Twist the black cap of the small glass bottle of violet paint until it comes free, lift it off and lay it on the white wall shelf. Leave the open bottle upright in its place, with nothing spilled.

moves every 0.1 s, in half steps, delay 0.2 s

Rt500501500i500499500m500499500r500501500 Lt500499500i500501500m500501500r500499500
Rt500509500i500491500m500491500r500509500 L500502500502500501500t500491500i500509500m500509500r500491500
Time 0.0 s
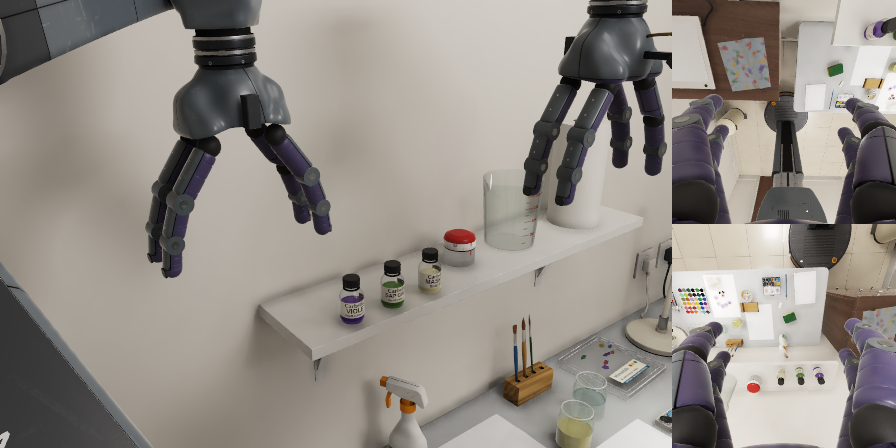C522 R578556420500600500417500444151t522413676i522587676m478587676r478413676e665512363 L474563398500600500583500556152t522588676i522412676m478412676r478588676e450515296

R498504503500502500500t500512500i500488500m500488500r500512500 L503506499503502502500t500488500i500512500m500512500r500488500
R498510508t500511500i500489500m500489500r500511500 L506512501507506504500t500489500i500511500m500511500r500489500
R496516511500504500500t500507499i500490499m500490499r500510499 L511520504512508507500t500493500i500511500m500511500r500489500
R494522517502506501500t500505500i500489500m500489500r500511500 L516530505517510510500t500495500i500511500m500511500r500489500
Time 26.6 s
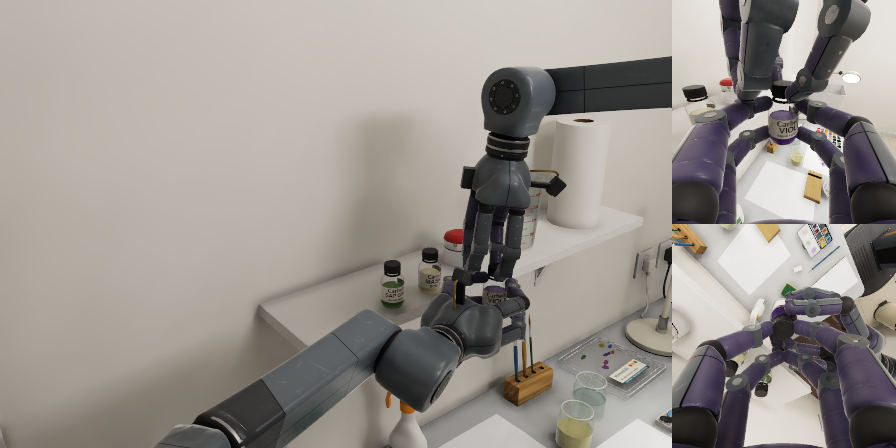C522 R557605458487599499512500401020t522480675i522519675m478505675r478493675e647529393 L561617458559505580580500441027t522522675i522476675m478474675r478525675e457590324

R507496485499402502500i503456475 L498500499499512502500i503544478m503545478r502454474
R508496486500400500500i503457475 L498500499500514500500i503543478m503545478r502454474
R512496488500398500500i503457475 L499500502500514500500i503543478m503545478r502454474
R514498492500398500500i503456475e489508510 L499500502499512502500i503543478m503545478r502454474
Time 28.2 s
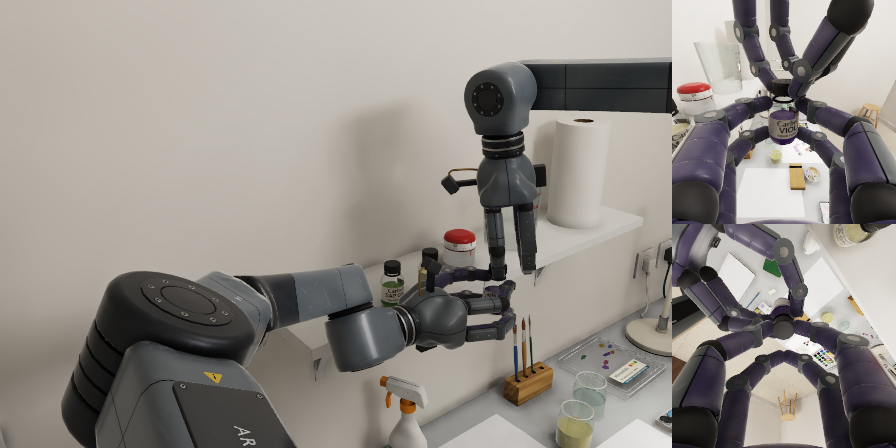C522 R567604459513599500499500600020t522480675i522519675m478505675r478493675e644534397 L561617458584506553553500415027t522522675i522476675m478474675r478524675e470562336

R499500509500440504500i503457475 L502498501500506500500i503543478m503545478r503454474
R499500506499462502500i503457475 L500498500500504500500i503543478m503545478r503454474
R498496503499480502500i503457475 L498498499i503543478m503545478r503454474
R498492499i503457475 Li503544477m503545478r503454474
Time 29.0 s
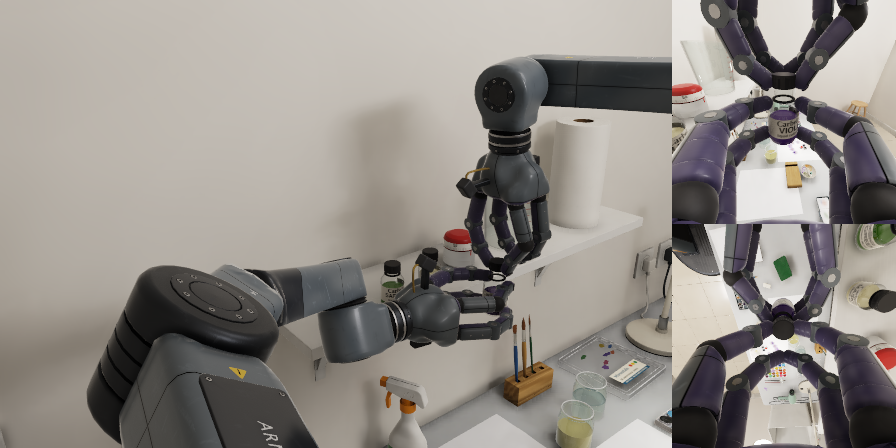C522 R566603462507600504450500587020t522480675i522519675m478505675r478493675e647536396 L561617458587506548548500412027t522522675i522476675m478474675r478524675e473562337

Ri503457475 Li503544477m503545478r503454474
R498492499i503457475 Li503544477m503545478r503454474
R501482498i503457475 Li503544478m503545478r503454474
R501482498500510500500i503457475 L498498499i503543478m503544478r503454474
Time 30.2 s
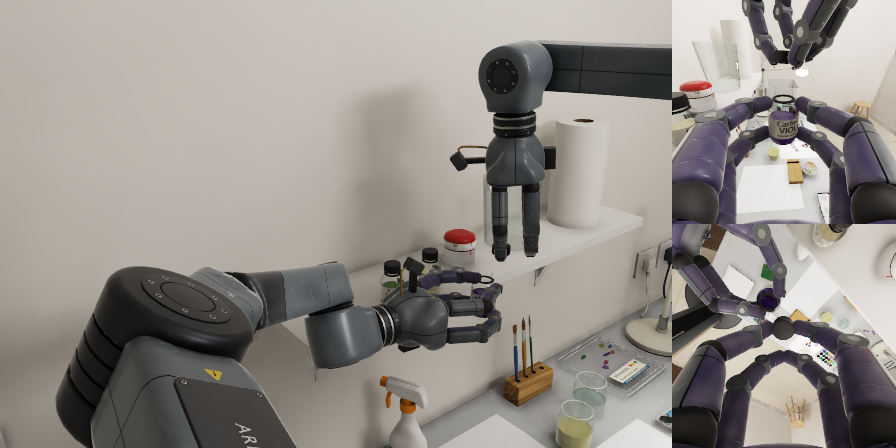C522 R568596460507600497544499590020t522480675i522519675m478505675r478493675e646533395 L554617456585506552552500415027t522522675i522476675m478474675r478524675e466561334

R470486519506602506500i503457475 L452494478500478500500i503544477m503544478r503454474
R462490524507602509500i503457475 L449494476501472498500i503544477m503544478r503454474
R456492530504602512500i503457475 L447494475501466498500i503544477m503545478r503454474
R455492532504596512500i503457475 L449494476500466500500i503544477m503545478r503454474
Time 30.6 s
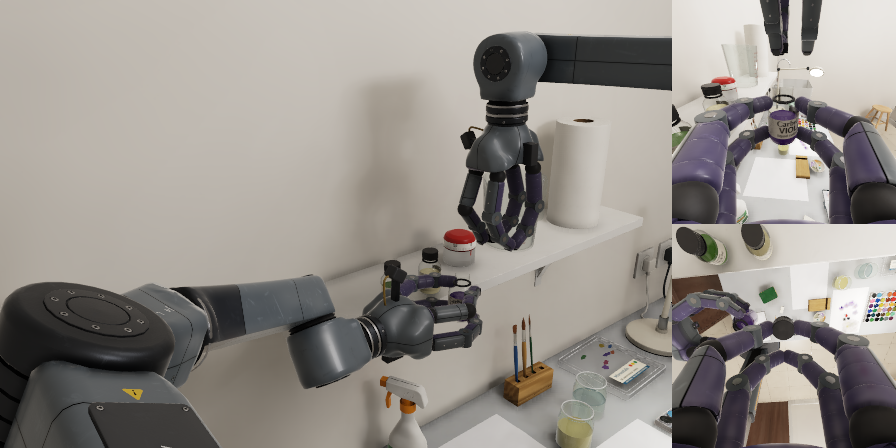C522 R562594465500600498595501532020t522480675i522519675m478505675r478493675e641530396 L543616452575506566566500425027t522522675i522476675m478474675r478524675e453561324

R455494532504590512500i503457475e477496507 L453494477500468500500i503544477m503545478r503454474
R461496530504580512500i503457475 L457496481501470498500i503544477m503544478r503454474e452598429
R475498522503556511500i503457475 L472498488500478500500i503544477m503544478r503454474e474592447
R486498515502534508500i503457475 L483498494502488501500i503544477m503545478r503454474e490566466
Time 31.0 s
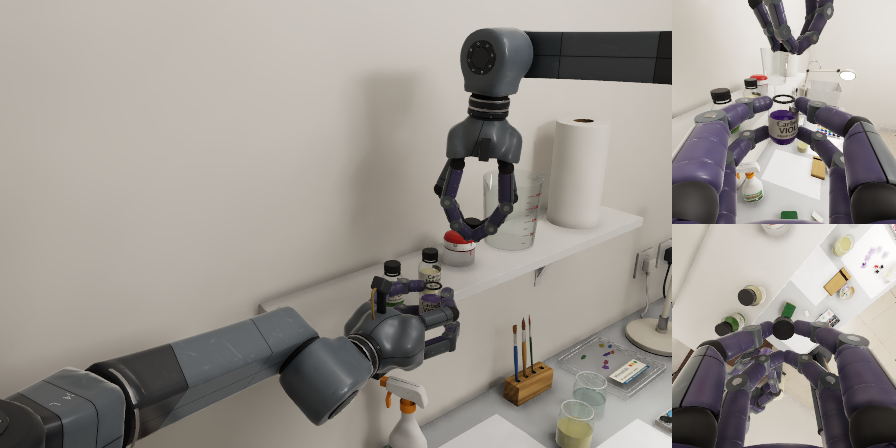C522 R552592472492600503593509466020t522480675i522519675m478505675r478493675e636528398 L532615448556506582583500444027t522522675i522476675m478474675r478524675e440576309

R492500509501524505500i503457475 L489498496503492499500t499470486i503544477m503545478r503454474e497554475
R492500509501522505500i503457475 L495498497501492498500i503544477m503545478r503454474e503562476
R489500510501522505500i503457475 L492498498501492498500i503544477m503544478r503454474e508574472
R488498509501522503500i503457475 L487498495503492499500i503544477m503544478r503454474e512576468
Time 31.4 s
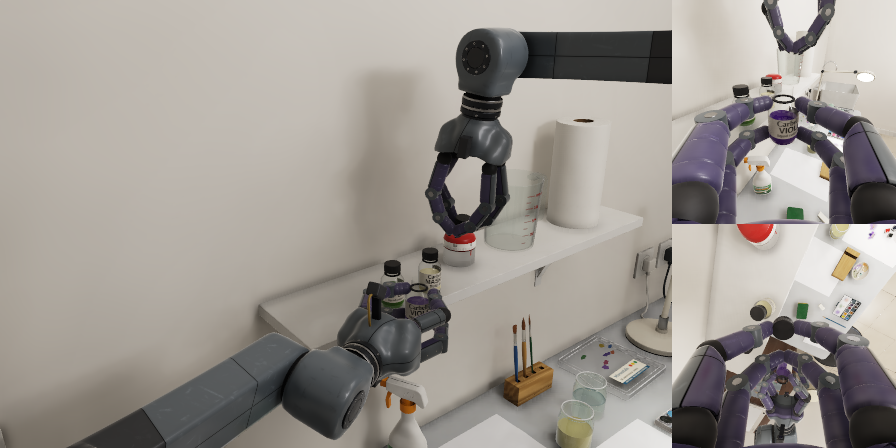C522 R549592475488599507583514446020t522480675i522519675m478505675r478493675e635528398 L529615447549506587587500451027t522522675i522476675m478474675r478524675e439590303

R488498509501522503500i503457475 L492496493503492499500i503544477m503544478r503454474e525590466
R488498509501522505500i503457475 L496494495500492500500i503544477m503544478r503454474e539606465
R492500509501522505500i503457475 L485498498500490500500i503544477m503544478r503454474e556622457
R488498516500534507500i503457475 L475500495501486498500i503544477m503544478r503454474e563614454
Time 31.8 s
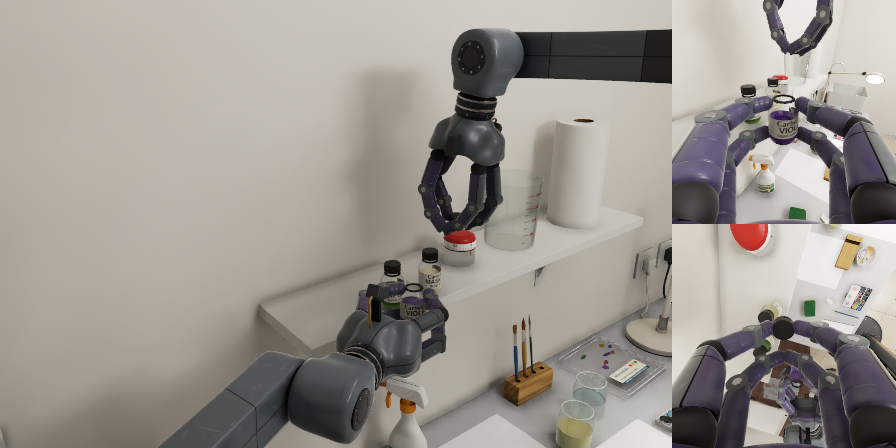C522 R546592477486599509572516433020t522480675i522519675m478505675r478493675e633527398 L527614446544506590590500456027t522522675i522476675m478474675r478524675e443608296

R481498524501548510500i503457475 L468498495503484499500i503544477m503544478r503454474e565598457
R476500525500554512500i503457475 L463498496502482501500i503544477m503544478r503454474e565582465
R472500527501560514500i503457475 L460498497500480500500i503544477m503544478r503454474e561564472
R470502538500576519500i503457475 L455496501501480498500i503544477m503544478r503454474
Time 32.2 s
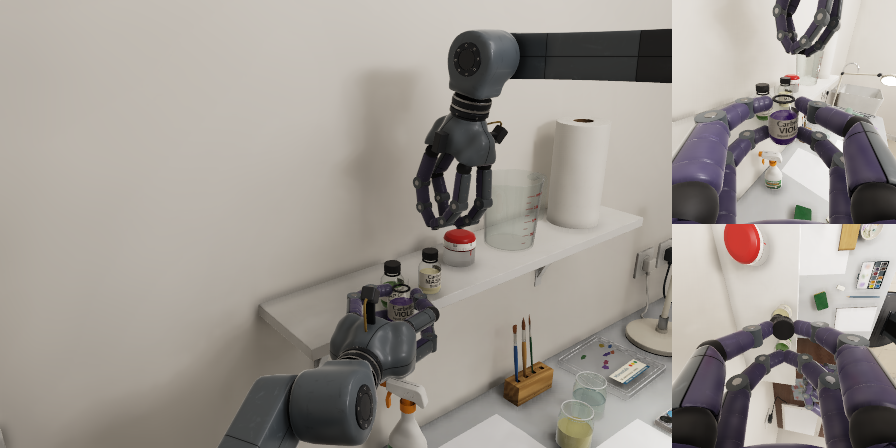C522 R542592482483598514545520413020t522480675i522519675m478505675r478493675e630526399 L520615445534506594594500466027t522522675i522476675m478474675r478524675e457629287

R469506547498590522500i503457475 L452498506501480498500i503544477m503544478r503454474
R470512550496596526500i503457475 L455500513500486500500i503544477m503544478r503454474
R474518547495598527500i503457475 L460504520500490500500i503544477m503544478r503454474
R480526542493596526500i503457475e468502507 L466504529i503544477m503544478r503454474
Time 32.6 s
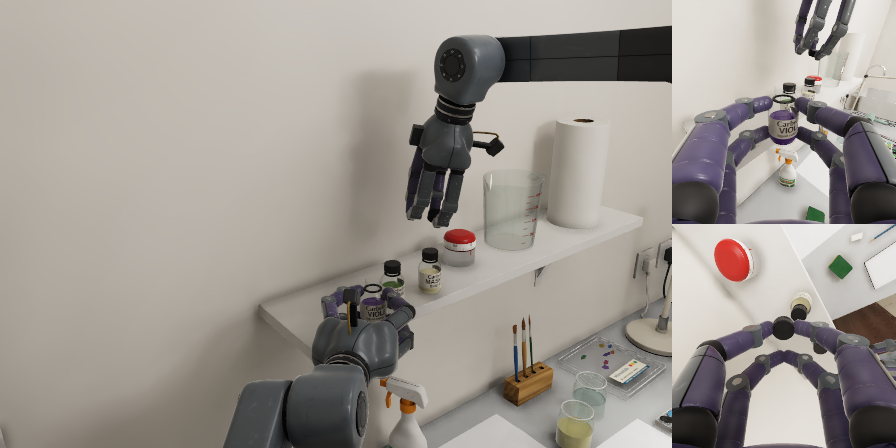C522 R536593492480595524481521404020t522480675i522519675m478505675r478493675e622525400 L510615447522506597598500478027t522522675i522476675m478474675r478524675e465637284

R486536536493592526500i503457475e470508508 L476508532i503544477m503544478r503454474
R491542530494578522500i503457475 L483510532i503544477m503544478r503454474
R497544521494562517500i503457475 L491512530i503544477m503544478r503454474
R499548513497542512500i503457475 L498510527i503544477m503544478r503454474
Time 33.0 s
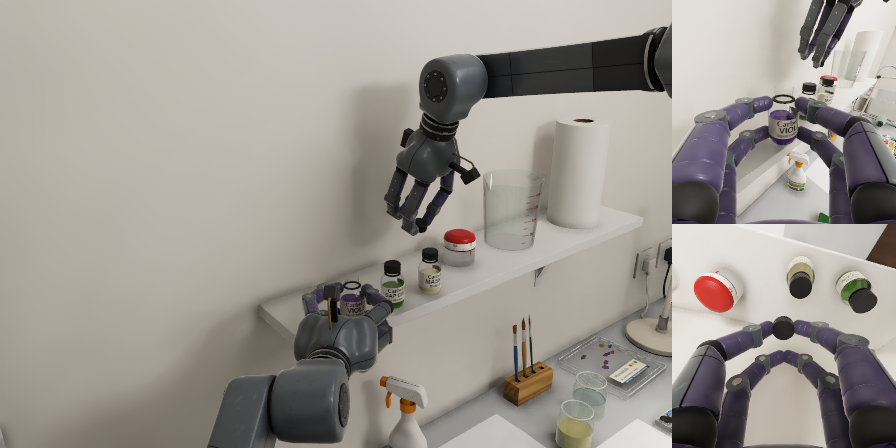C522 R532601500482593532422507437020t522480675i522519675m478505675r478493675e615526401 L504617453519506598598500481027t522522675i522476675m478474675r478524675e463634288

R500550507498526508500i503457475 L500512523i503544477m503544478r503454474
R498550503i503457475 L503512518i503544477m503544478r503454474
R499548502i503457475 L501512514i503544477m503544478r503454474
R500544500502500501500i503457475 L501510510i503544477m503544478r503454474
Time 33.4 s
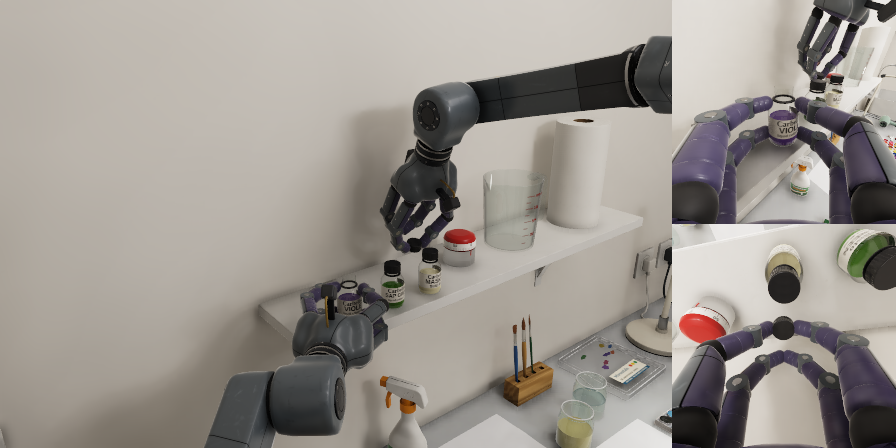C522 R532612503484593534410500456020t522480675i522519675m478505675r478493675e612529403 L503619459519506598598500481027t522522675i522476675m478474675r478524675e462631293

R500538500i503457475 L500508507i503544477m503544478r503454474
R501530498i503457475 L502506504i503544477m503544478r503454474
R501522498i503457475 Li503544477m503544478r503454474
R500514500i503457475 L500502500i503544477m503544478r503454474
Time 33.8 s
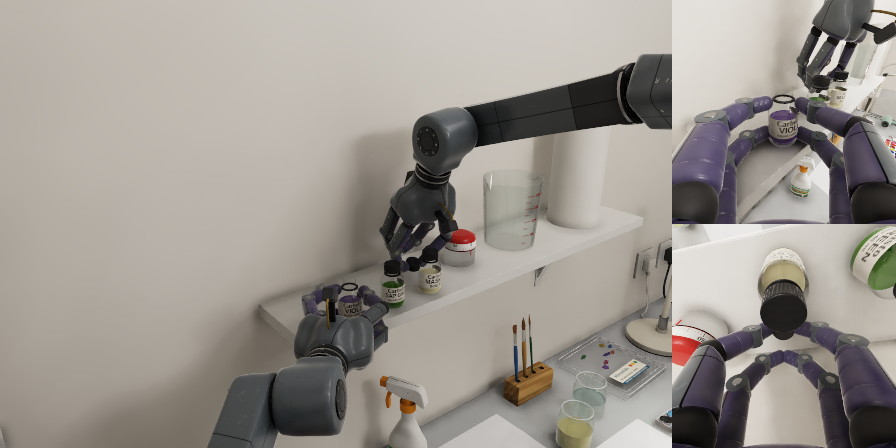C522 R532620503484593534410500456020t522480675i522519675m478505675r478493675e611531404 L504621461519506598598500481027t522522675i522476675m478474675r478524675e462630295

R498508499i503457475 Li503544477m503544478r503454474
R498506499i503457475 Li503544477m503544478r503454474
R499506502i503457475 Li503544477m503544478r503454474
R499504502i503457475 Li503544477m503544478r503454474
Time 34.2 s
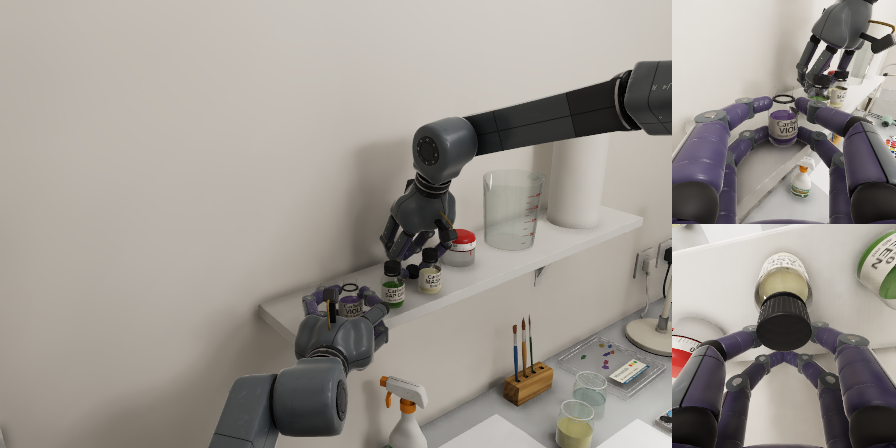C522 R532623503483592534410500456020t522480675i522519675m478505675r478493675e611532404 L504622461519506598598500481027t522522675i522476675m478474675r478524675e462630295

Ri503457476 L500500500i503544477m503544478r503454474
Ri503457476 Li503544477m503544478r503454474
Ri503457476 Li503544477m503544478r503454474
R500504500498500499500t500525488i502464482m500464477r500534478 Lt499476489i503536483m503537484r503462481
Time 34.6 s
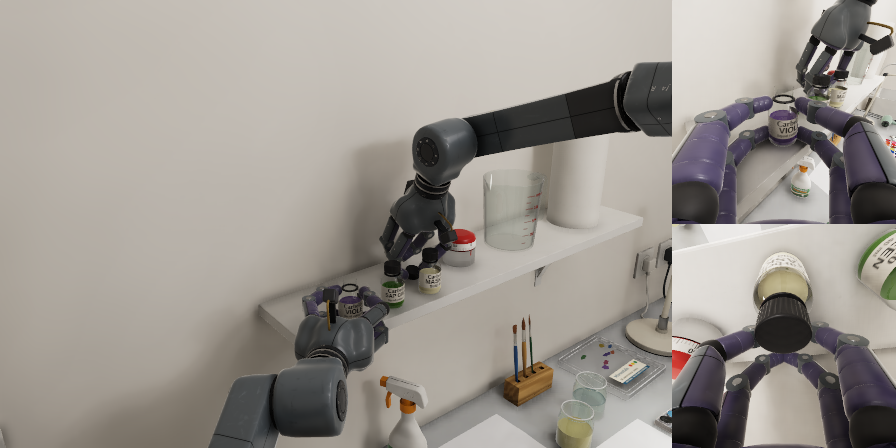C522 R532623503483592534410500456020t522480675i522519675m478505675r478493675e611533404 L504621461519506598598500481027t522522675i522476675m478474675r478524675e462630295

R500502500t500510496i501485495m500485493r500514493 Lt500490497i501515496m501515496r501484495
Rt500499500i500500501m500501500r500499500 Lt500501500i500499500m500500501r500501500
R501500498t500498500i500502500m500502500r500499500 Lt500502500i500498500m500498500r500502500
Rt500498500i500503500m500503500r500498500 Lt500503500i500498500m500498500r500502500
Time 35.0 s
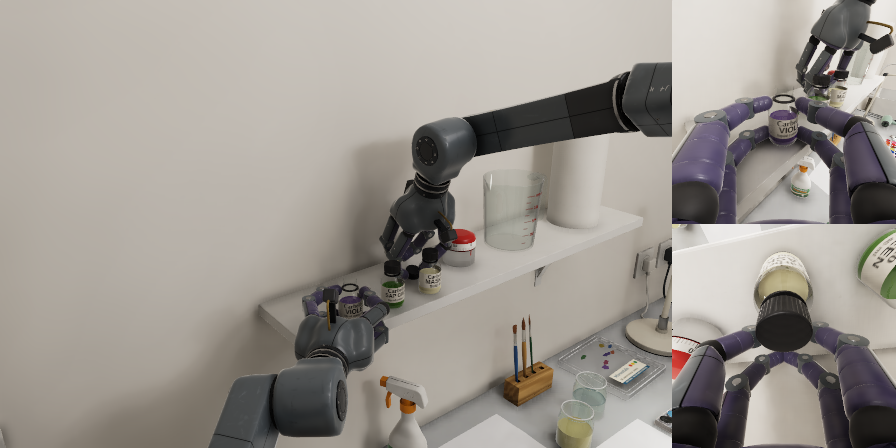C522 R532623503484593533410500456022t522478675i522519675m478506676r478492675e610533405 L504622461519506598598500481030t522523676i522475676m478472676r478526675e462630295

R499500497t500498500i500504500m500503500r500497500 Lt500503499i500497499m500497499r500503499
R499498497t500492500i500509500m500514500r500485500 Lt500512500i500488500m500489500r500511500
R500492500t500491500i500511500m500517500r500484500 L499500495i500489500m500491500
R500484500t500496500m500515500 L498498487i500493500m500495500r500507501
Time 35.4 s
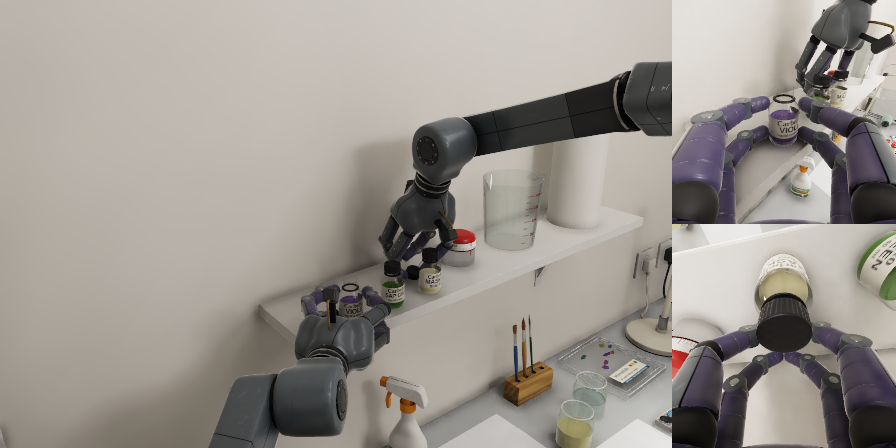C522 R532623503484593533410500456031t522474675i522524675m478512676r478486676e611532404 L504622461519506598598500481041t522530675i522470676m478468676r478531675e462630295

R501468498t500502500i500501500 L496498476
R499454497t500505501i500496501 L493496465
R500438496e511484493 L490492450
R502426492r500499500 L489490437
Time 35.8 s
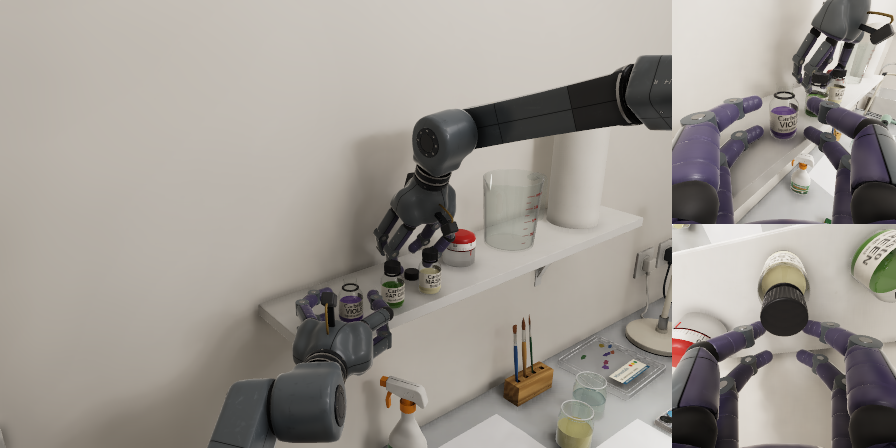C522 R532617503484593534410500456040t522471675i522530675m478527676r478474676e611530403 L503621456519506598598500481055t522537676i522463676m478462676r478538676e461632290

R507416488e520474486 L486486426
R510414480e527478486 L484482418
R517418468e537472480 L485480421
R521426457e543466475 L489482433
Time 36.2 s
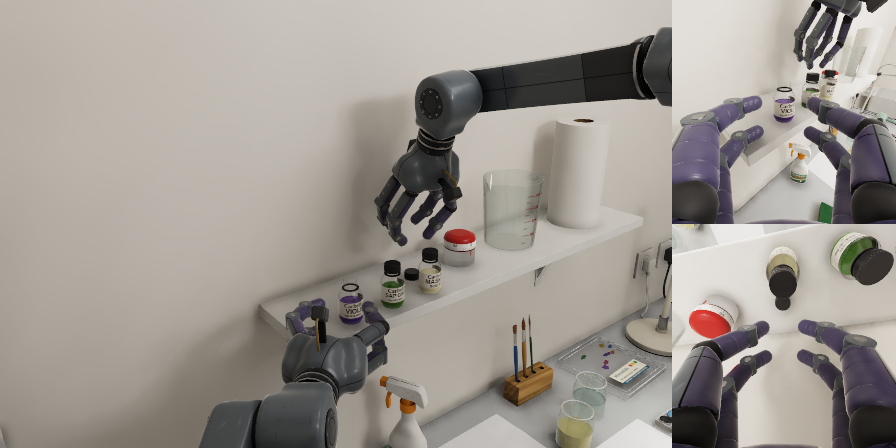C522 R533600500484593534410500456035t522473676i522527676m478527676r478473676e616525401 L499619441519506598598500481055t522537676i522463676m478462676r478538676e459635275

R522444455e546476478 L492486451
R520464458e544492485 L497492470
R516480470e534498490 L497496489
R510490483
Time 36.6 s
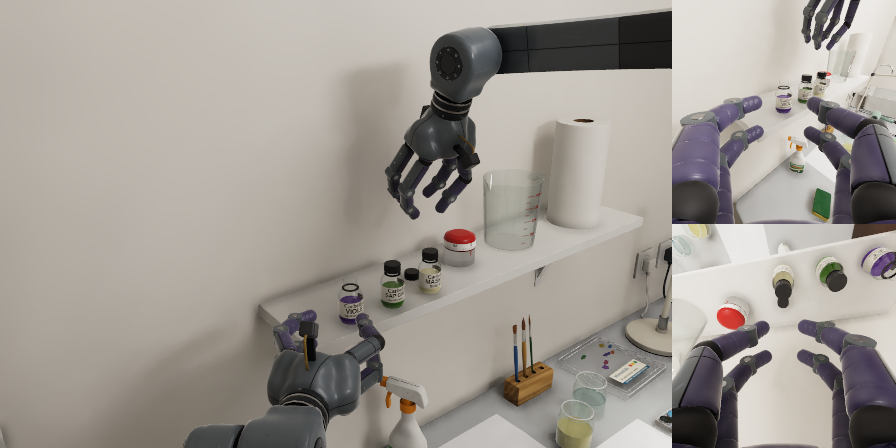C522 R538587491483593534410500456035t522473676i522527676m478527676r478473676e626520396 L498615429519506598598500481056t522537676i522463676m478462676r478538676e456635265

R504498493
R499500497
R498498499500500500500
L501498498
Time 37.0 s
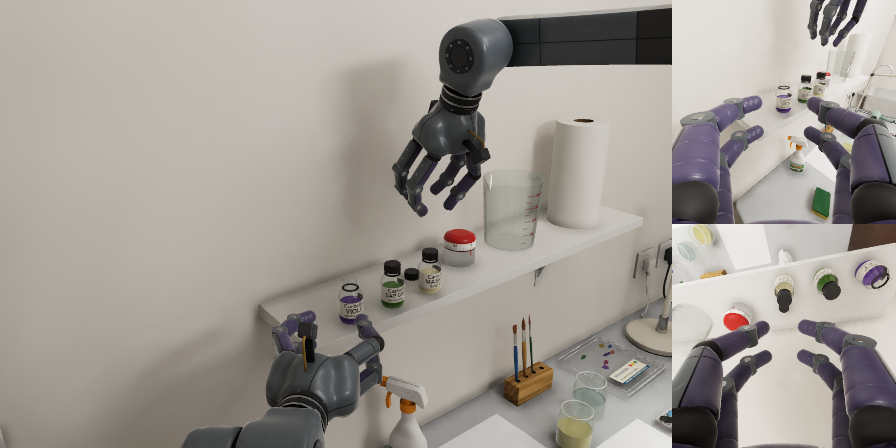C522 R539586488484593534410500456035t522473676i522527676m478527676r478473676e629520395 L497616429519506598598500481056t522537676i522463676m478462676r478538676e456635265

hold
hold
hold
hold
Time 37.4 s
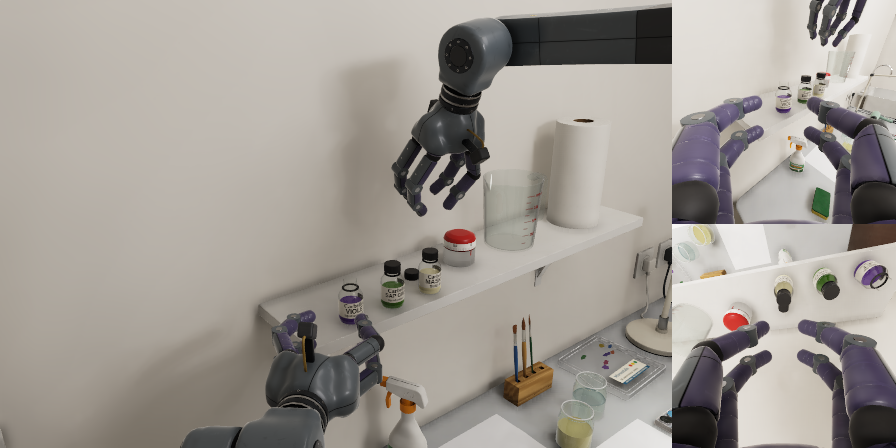C522 R539585488484593534410500456035t522473676i522527676m478527676r478473676e629520395 L498615429519506598598500481056t522537676i522463676m478462676r478538676e456635265

R500500500
hold
hold
hold
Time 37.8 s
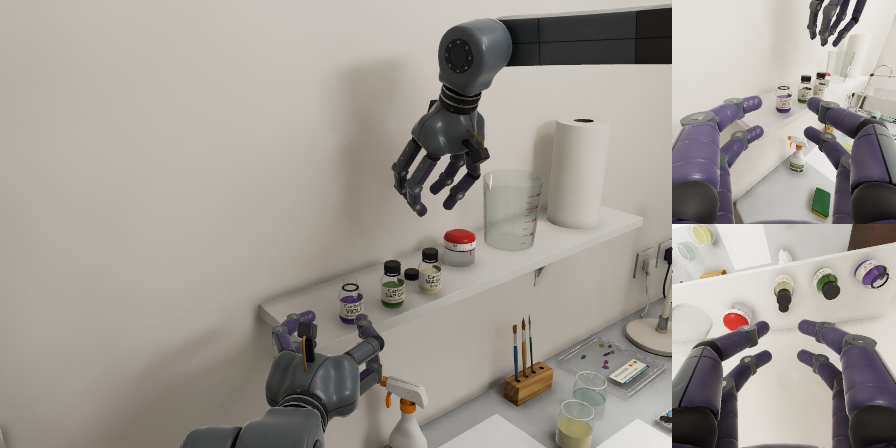C522 R539585488484593534410500456035t522473676i522527676m478527676r478473676e629520395 L497615429519506598598500481056t522537676i522463676m478462676r478538676e456635265

hold
hold
hold
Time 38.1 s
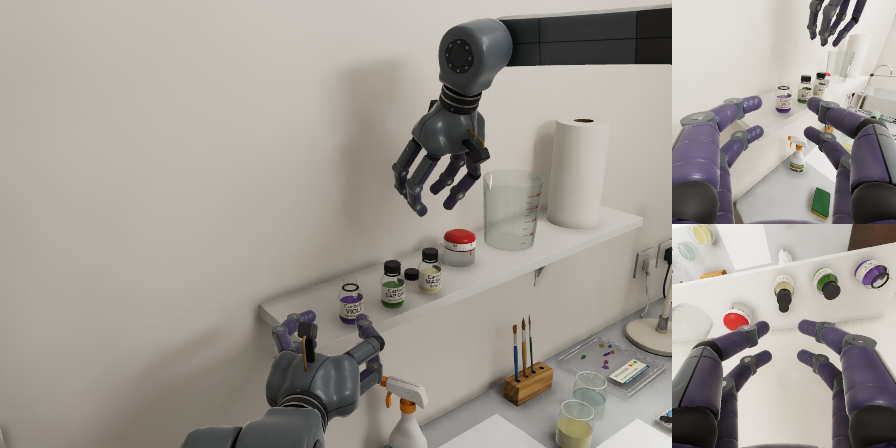C522 R539585488484593534410500456035t522473676i522527676m478527676r478473676e629520395 L498615429519506598598500481056t522537676i522463676m478462676r478538676e456635265

hold
hold
hold
hold
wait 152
done
